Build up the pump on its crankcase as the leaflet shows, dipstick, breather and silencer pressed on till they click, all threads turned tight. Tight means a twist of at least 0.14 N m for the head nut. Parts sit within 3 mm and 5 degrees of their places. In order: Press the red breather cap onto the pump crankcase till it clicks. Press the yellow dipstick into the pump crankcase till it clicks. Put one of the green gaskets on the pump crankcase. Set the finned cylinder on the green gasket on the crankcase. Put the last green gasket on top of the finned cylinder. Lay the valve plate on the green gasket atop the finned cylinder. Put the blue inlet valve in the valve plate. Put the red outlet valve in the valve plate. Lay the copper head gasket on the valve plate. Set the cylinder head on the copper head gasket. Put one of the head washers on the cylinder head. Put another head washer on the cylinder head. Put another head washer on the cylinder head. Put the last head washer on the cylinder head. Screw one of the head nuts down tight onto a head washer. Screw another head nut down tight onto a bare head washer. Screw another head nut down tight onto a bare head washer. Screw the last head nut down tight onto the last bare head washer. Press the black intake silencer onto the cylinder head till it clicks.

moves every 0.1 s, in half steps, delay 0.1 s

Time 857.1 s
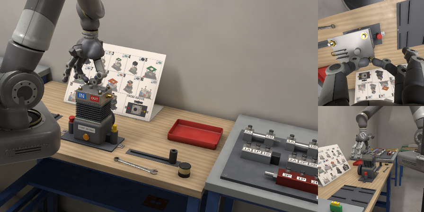C523 R449649650500600500419500558008t500482658i530594676m500514660r470594676e441525567

Rt500495500i500514493m500506500r500514493
Ri500517491r500517491
Rt500499500i500517490r500517490
Ri500516489r500516489
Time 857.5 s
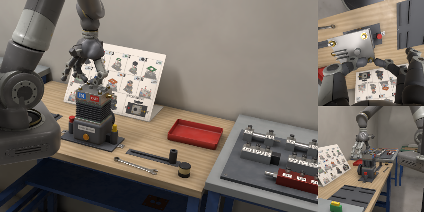C523 R449649650500600500419500558019t500478658i530608669m500520661r470608669e441525567

Ri500513490r500513490
Ri500509493r500509493
Rr500505496
Rt500500499i500502498
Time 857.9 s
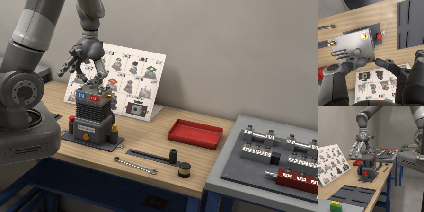C523 R449649650500600500419500558020t500477658i530623658m500520661r470624658e441525567

hold
Rt500501500i500501499m500499500
R500500500500498500500i500504496
R500500500500490500500i500504496
